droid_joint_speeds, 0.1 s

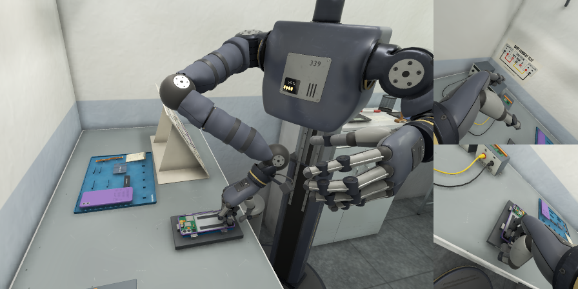R joints 76 0 -127 113 -135 98 -22, 345 -14 30, 0 0 -100, 86 -51 0, 9, tips 18 30 107, 18 64 108, 6 43 74, -10 40 66, -21 39 59. L joints 3 44 13 139 58 -57 83, 471 202 385, 35 -88 -32, -93 -37 -1, 96, tips 15 12 123, 21 -106 124, 4 -106 125, -13 -107 122, -28 -104 102. Torso joints 813. Base. Camera 805 311 555, -67 -60 -45, -69 73 5

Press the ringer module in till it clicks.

[-0.04, -0.01, -0.04, -0.05, -0.04, -0.03, 0.01, 0.91, 0.000, 0.000, 0.000, 0.000, 0.000, 0.000, 0.000, 0.000, 0.000, 0.000, 0.000, 0.000, 0.000, 0.000, 0.000, 0.00, 0.00, 0.00, -0.01, 0.01, 0.00, -0.01, 0.00, 0.000, 0.000, 0.000, 0.000, 0.000, 0.000, 0.000, 0.000, 0.000, 0.000, 0.000, 0.000, 0.000, 0.000, 0.000, 0.000, 0.000, 0.000, 0.00]
